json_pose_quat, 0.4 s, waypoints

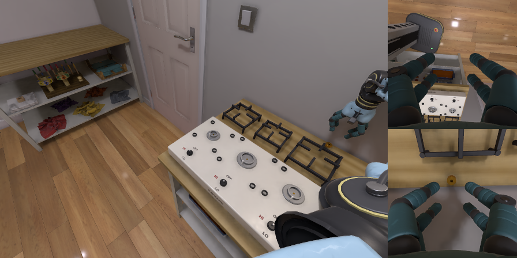R 253 -782 125, 2 -10 -99, 97 23 0, 36, tips 19 -26 131, 19 26 131, -19 25 131, -19 -26 131. L 303 239 370, 0 0 -100, 94 33 0, 49, tips 19 33 131, 19 -33 131, -19 -33 131, -19 33 131. Base. Head -29 46. Camera 123 -41 614, 61 -33 -72, -48 -88 0
{"right": {"position": [0.253, -0.782, 0.125], "rotation": [0.039, 0.620, 0.783, -0.033], "gripper": 0.036, "thumb": [0.019, -0.026, 0.131], "index": [0.019, 0.026, 0.131], "middle": [-0.019, 0.025, 0.131], "ring": [-0.019, -0.026, 0.131]}, "left": {"position": [0.303, 0.239, 0.370], "rotation": [0.000, -0.579, -0.816, 0.000], "gripper": 0.049, "thumb": [0.019, 0.033, 0.131], "index": [0.019, -0.033, 0.131], "middle": [-0.019, -0.033, 0.131], "ring": [-0.019, 0.033, 0.131]}, "base": [0.000, 0.000, 0.000], "head": [-0.499, 0.800]}

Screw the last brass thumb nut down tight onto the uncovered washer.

{"right": {"position": [0.252, -0.788, 0.108], "rotation": [0.044, 0.610, 0.791, -0.034], "middle": [-0.019, 0.026, 0.131]}, "left": {"gripper": 0.050}, "head": [-0.497, 0.800]}
